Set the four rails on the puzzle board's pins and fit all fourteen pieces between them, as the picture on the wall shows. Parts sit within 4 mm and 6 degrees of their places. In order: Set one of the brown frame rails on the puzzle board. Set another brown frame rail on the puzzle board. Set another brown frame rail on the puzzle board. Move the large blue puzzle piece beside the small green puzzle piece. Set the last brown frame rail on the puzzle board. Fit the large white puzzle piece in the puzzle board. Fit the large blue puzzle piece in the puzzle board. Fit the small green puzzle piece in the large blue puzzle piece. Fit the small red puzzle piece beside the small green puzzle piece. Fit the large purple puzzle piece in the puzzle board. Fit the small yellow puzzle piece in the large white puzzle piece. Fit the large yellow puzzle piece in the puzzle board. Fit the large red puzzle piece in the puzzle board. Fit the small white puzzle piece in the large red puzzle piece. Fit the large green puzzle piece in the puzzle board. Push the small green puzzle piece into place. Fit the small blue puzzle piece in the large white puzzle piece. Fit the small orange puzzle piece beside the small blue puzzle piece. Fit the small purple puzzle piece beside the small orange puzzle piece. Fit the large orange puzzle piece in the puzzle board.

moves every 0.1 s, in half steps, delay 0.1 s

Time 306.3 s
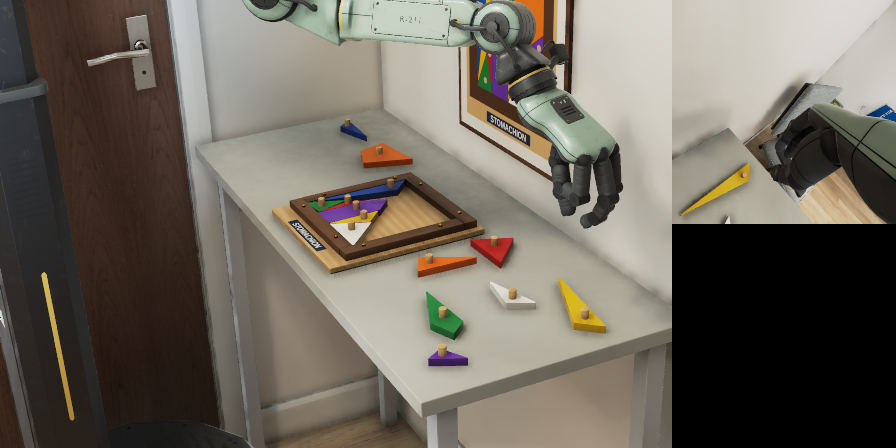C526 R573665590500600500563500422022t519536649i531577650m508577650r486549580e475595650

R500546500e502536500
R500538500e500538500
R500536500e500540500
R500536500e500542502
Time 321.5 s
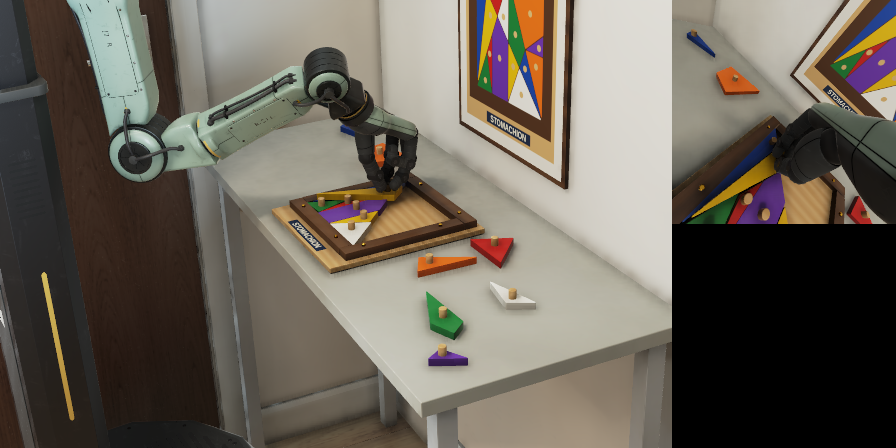C526 R509697700500600501579499561000t519547648i531564649m508569649r486551570e409670688

R498508502
R500510502
R496508500
R492506498m500496498
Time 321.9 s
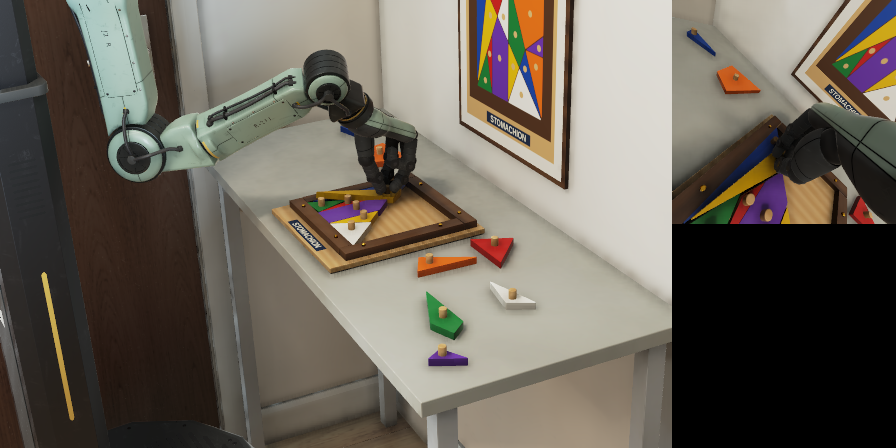C526 R509698700500600501579499561000t519548648i531564649m508569650r486551570e408670688

R488506496t500503500i499499500m500495498
R486506496i499498500r500500499
R488506498t500503499r500501498
hold
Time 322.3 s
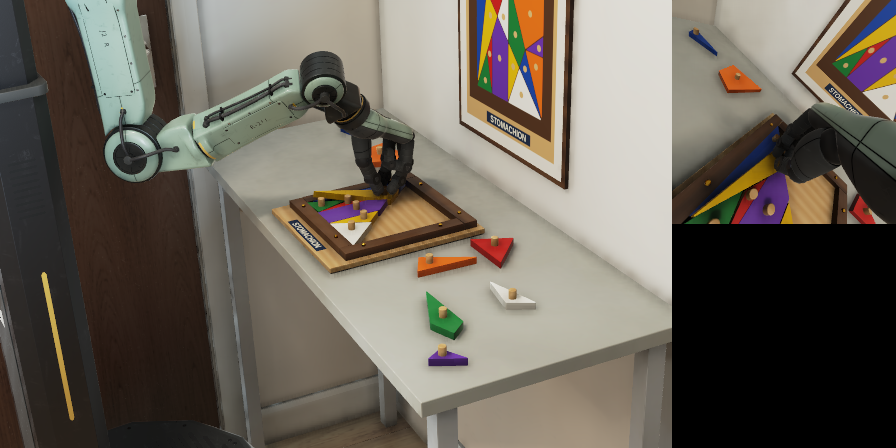C526 R508699699500600501579499561000t519549648i531564650m508569650r486551570e406670688

R496508500m500494497
hold
R496506500
Rt500502499m500496498
Rt500501500i500499500m500499500
R498504500t500499500i500501500m500501500
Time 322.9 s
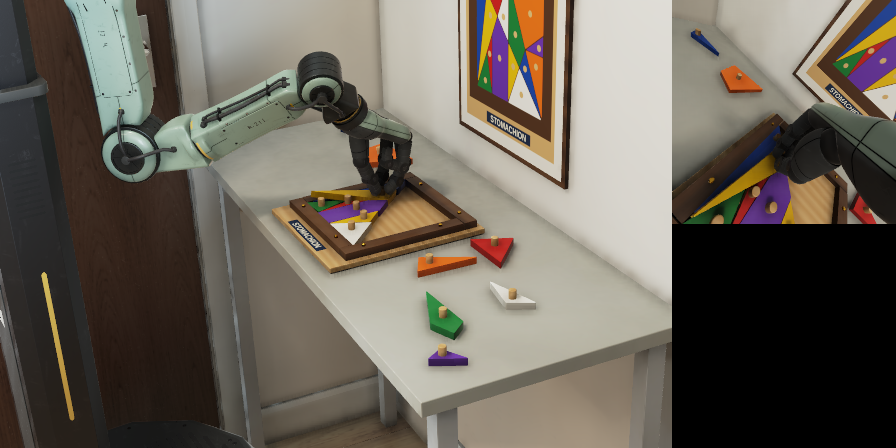C526 R507699699500600501579499561000t519548647i531564650m508569650r486552568e406670688

hold
Rt500498500i500502500m500501500
Ri500502500m500501500
Rt500495500i500505500m500504500
Rt500489501i500510500m500508500r500498504
R498502500t501485501i500513500m501510499r500499506
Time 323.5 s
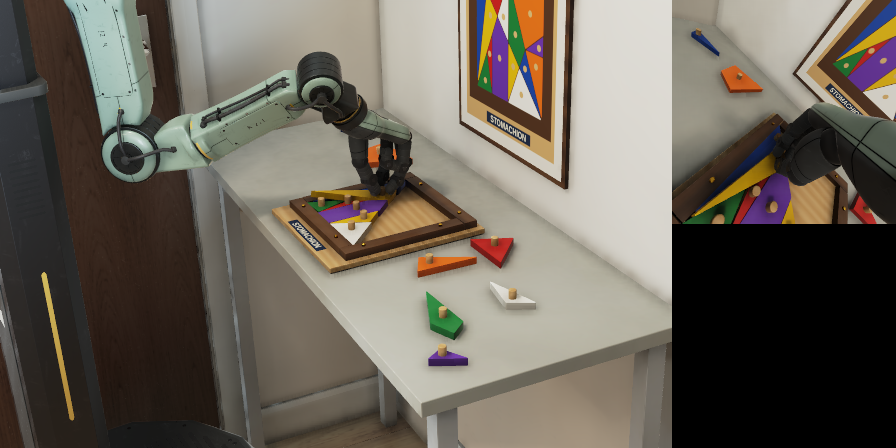C526 R507699699500600501579499561004t519547647i531566649m507573650r486552568e406670688

R498492500t501484502i500512500m501507500r500499506e496488500
R498480500t501486501i500505500m501501500r500499506e496474500
R500466500t500496501i500500501m500497501r500498505e496464500
R500454500t500503500m500496500r500498505e500460500
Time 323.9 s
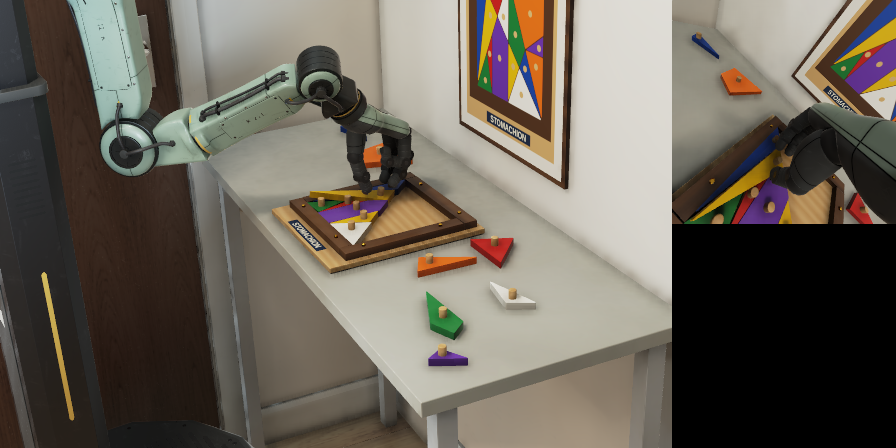C526 R506695699500600501579499561030t520530648i531579650m508580650r486550576e405668688

R500448500t500506500e502458500
R500452500e502458500
R500458500e500460500
R500460500e500460500
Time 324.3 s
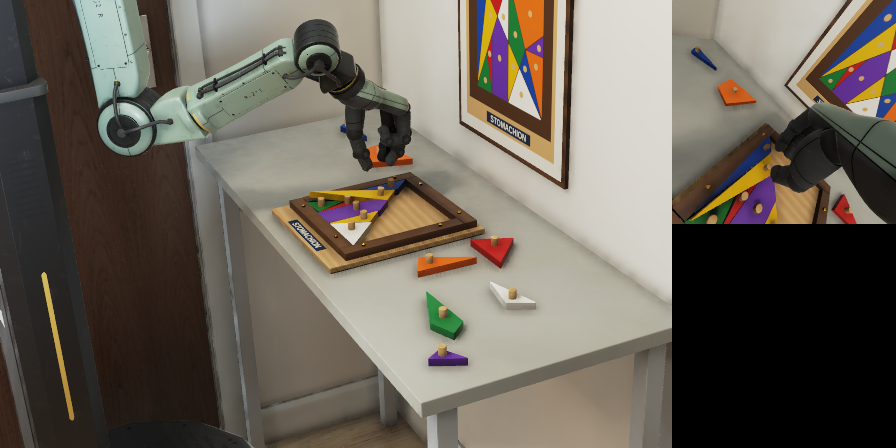C526 R506684699500600501579499561023t520535648i531577650m508577650r486548580e406658688

R500460500e500460500
R500460500e500460500
R500460500e498460500
R500460500e498460500
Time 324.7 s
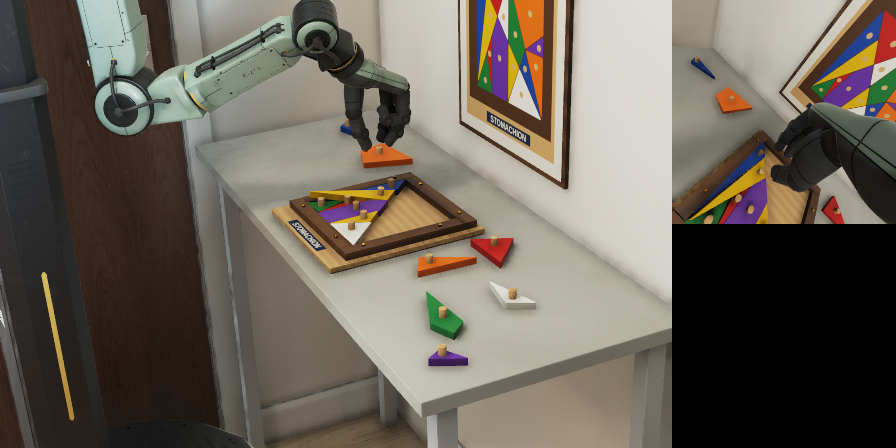C526 R506675699500600501579499561022t520535648i531577650m508577650r486548580e406649688

R500460500e500460500
R500462500e498460500
R500460500e498460500
R500464500e498460500
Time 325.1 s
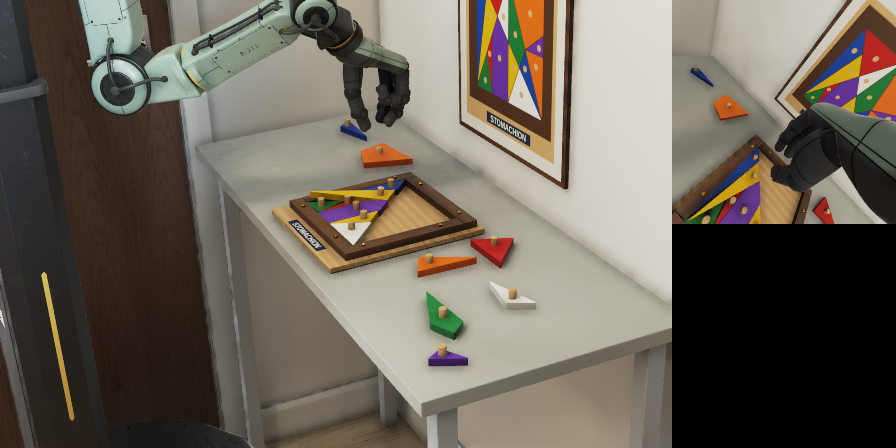C526 R506666699500600501579499561022t520535648i531577650m508577650r486548580e406640688

R500474500e494460500
R500486500e494476500
hold
hold
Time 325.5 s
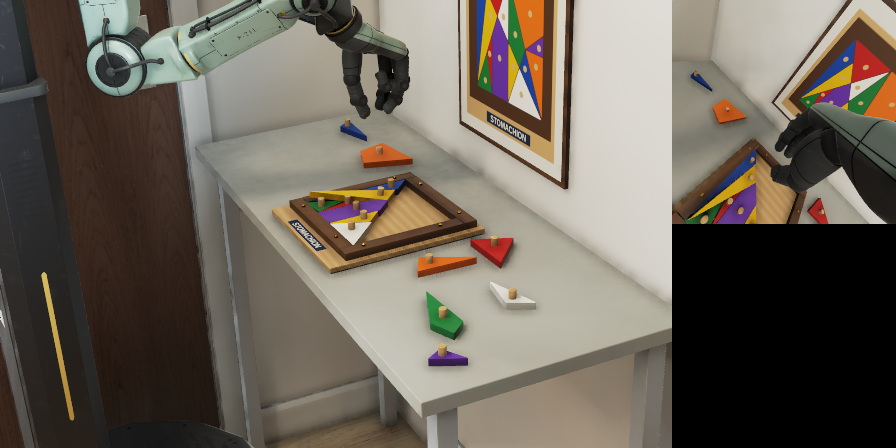C526 R506662699500600501579499561022t520535648i531577650m508577650r486548580e405633688

hold
hold
R508506490500510500500
R520514476500524500500
R536528456500544500500
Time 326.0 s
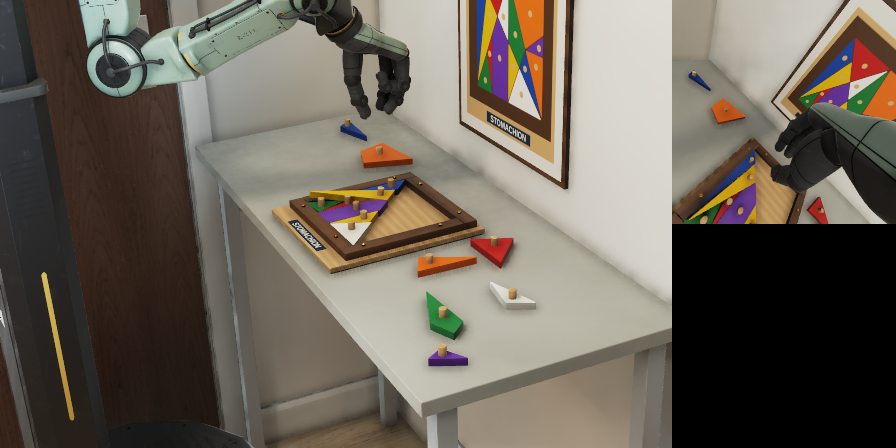C526 R507662698500600501581499558022t520535648i531577650m508577650r486548580e405633688

R552540438498560500500
R562546428498570500500
R564546424500574500500
R564546426498574498500
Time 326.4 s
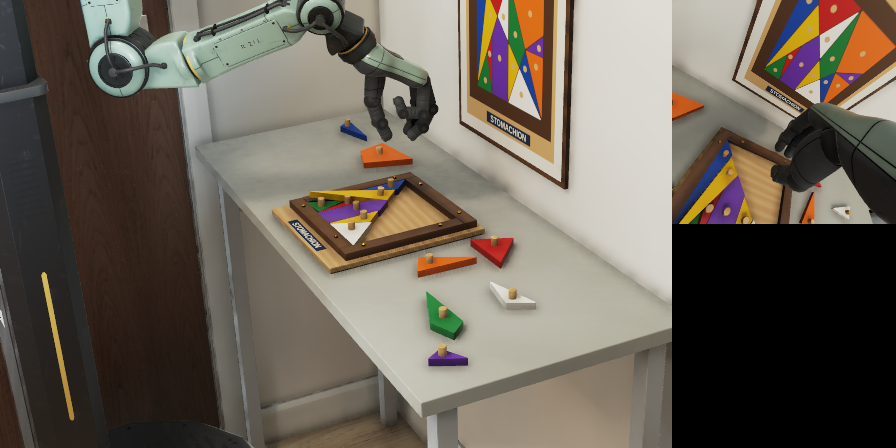C526 R516669688499600501596500527022t520535648i531577650m508577650r486548580e407633688

R562544428496572498500
R560544432498570498500
R558546432498568498500
R558546434496566500500
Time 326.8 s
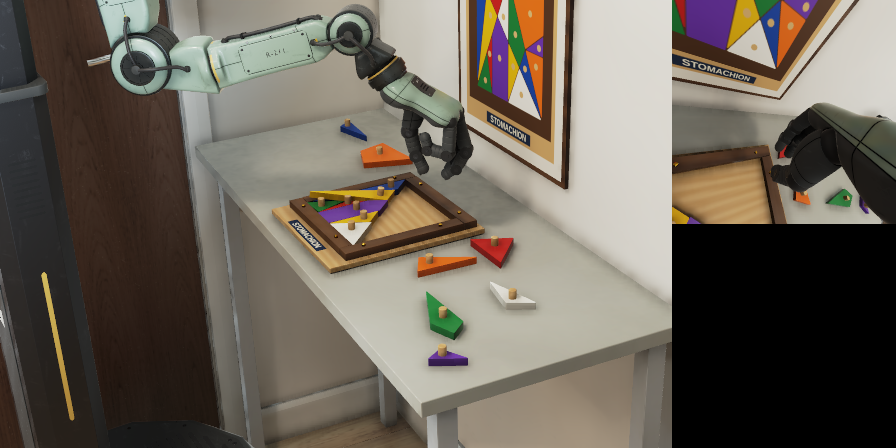C526 R531681670499600502594501466022t520535648i531577650m508577650r486548580e417632686

R552544440496560500500
R546544446498554498500
R542542452498548498500
R532534464498538500500
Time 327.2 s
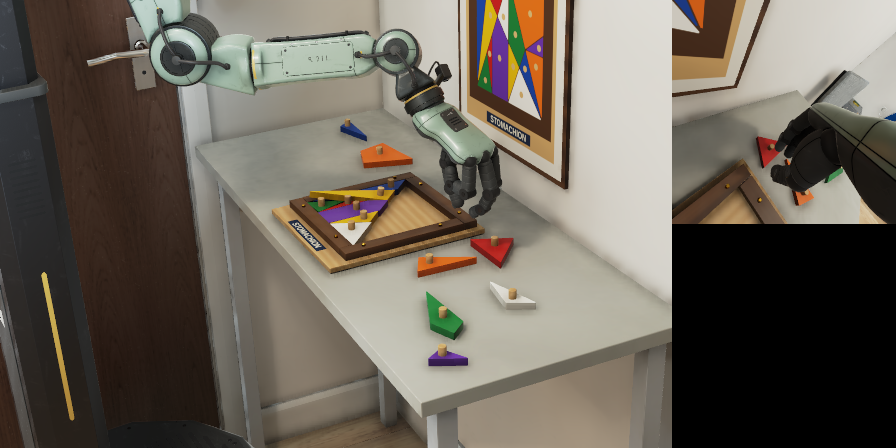C526 R543691657500600501569501428022t520535648i531577650m508577650r486548580e434628685

R522524476498526500500
R510512488
hold
hold
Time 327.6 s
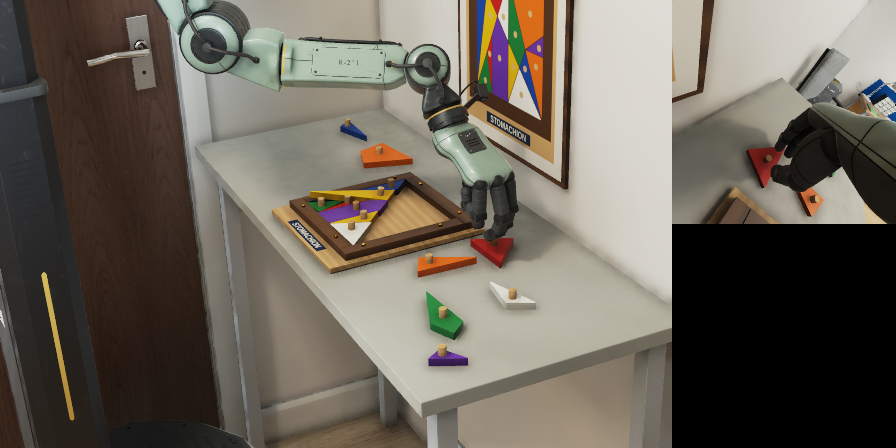C526 R548697651500600501553501415022t520535648i531577650m508577650r486548580e444624684

hold
R512508506498502500500i500496499m500498500
R522516512t500503500i500493499m500495500
R518520512i500494500
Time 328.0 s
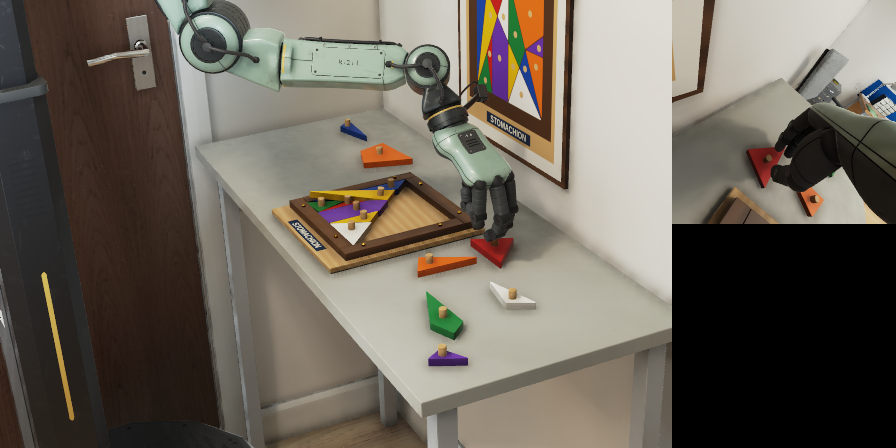C526 R548697651500600500553500415022t520535648i531577650m508577650r486548580e446623684

R510522506t500504500i500496500m500495500
R502518502t499504500i500496500m500495500
R500510500i500495500m500495500
Rt500504500i500495500m500495500
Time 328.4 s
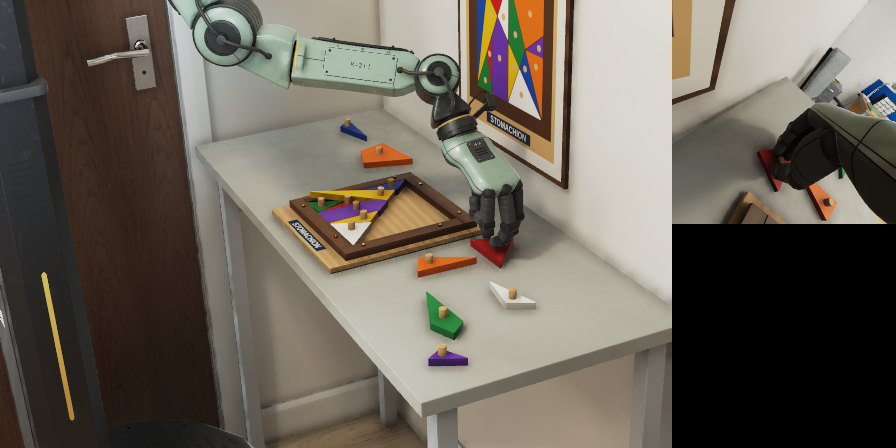C526 R552702653500600500552500415011t520539648i531569650m508570650r486548580e450621684

Rt500504500i500495500m500495500
Rt500504500i500495500m500499500
Rt500501500i500498500m500499500
Rt500504499i499499499m499497499r500500499
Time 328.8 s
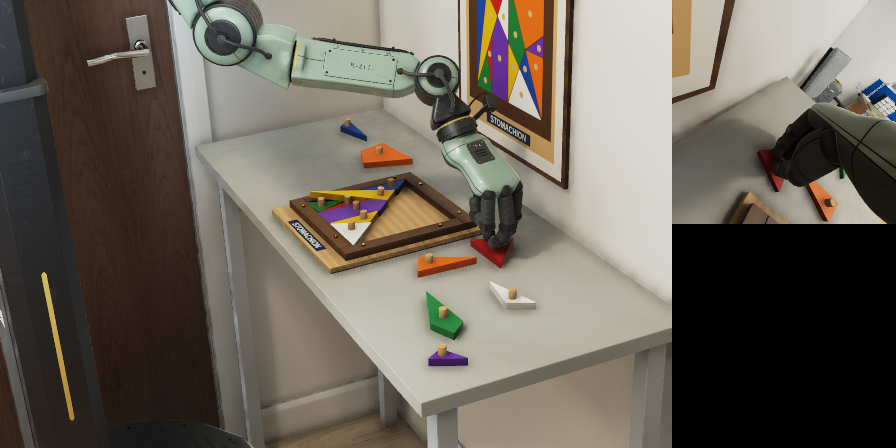C526 R552702653500600500552500415004t519542649i531564650m509566651r486548580e450621684

Rt501507497i499498498m499495497r500500496
R500498500t501505498i499499499m500496498
R500482500t501505498i500497499m500496498r500500496
R500462500t500505499m500497499r500500497
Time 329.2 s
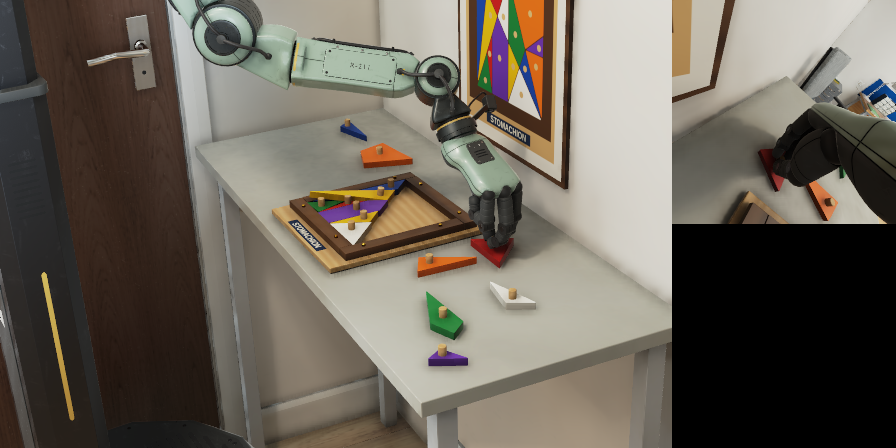C526 R552702653500600500552500415002t520544648i531564650m508565650r486548577e450621684

R496448504500490500500r500500497
R490448510500478500500r500501497
R484466520500462500500
R480486528500446502500t500506498i499497499m500496498r500501498
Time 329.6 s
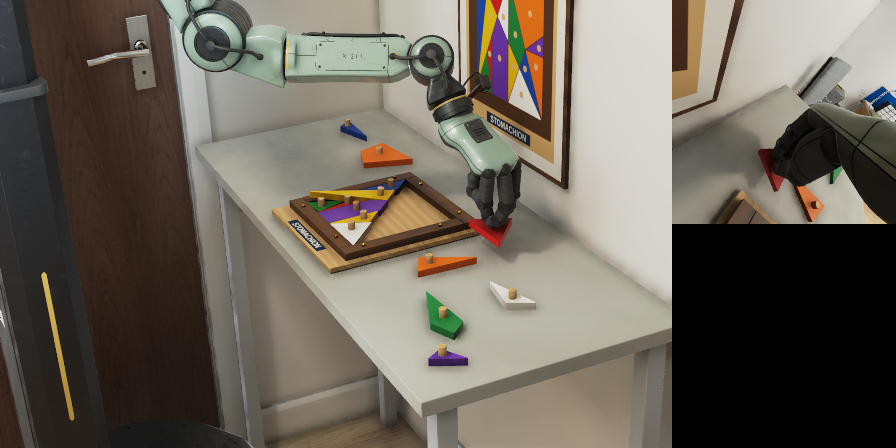C526 R551693654500600500559500419001t520544648i531563650m508565650r486548573e444624684

R480498530500440502500t500507498m500495498r500501497
R480500528502442500500
R480502528502442500500r500501498
R482500528502442500500t499507498r500501498
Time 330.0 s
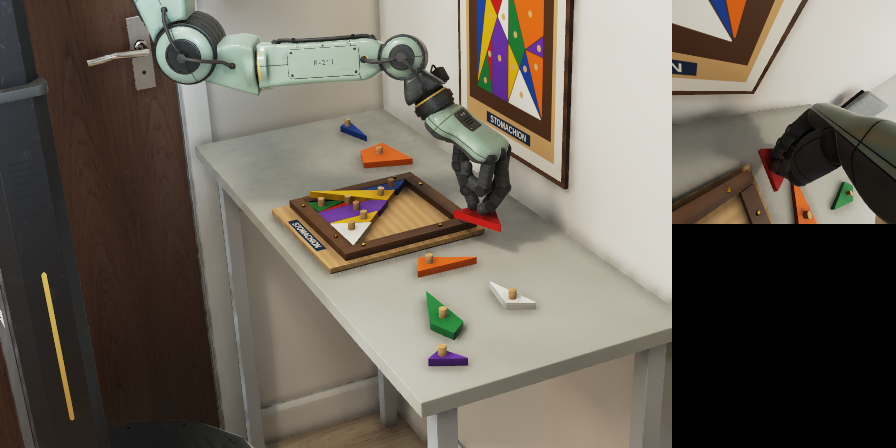C526 R546691660499600499587500451001t520544648i531563650m508565650r486550570e433628684

R480500528502444500500
R480500528502444500500
R480502528502444500500
R482500528504444500500
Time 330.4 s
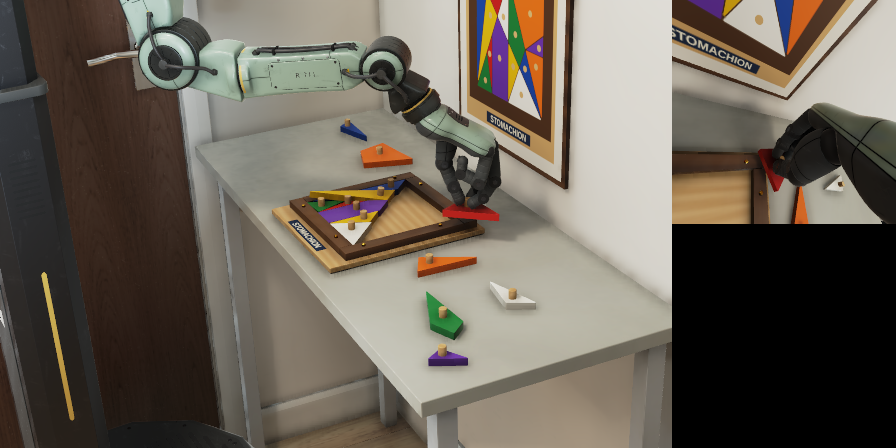C526 R542691667499600499600501493001t520544648i531563649m508565650r486551568e428629683

R480502530504440500500
R478500530502436500500
R476500532502434502500
R474500536504428502500
